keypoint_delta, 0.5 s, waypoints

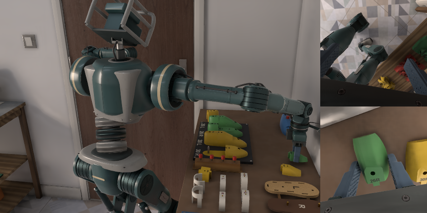R 532 684 1150, 0 100 0, -28 -1 -96, 47. L -159 514 1513, 1 100 0, 97 -1 24, 110. Base. Camera 716, -1 36 93, 100 4 0

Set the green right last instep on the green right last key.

R475413526495499489503499513 L500500500 B500500500
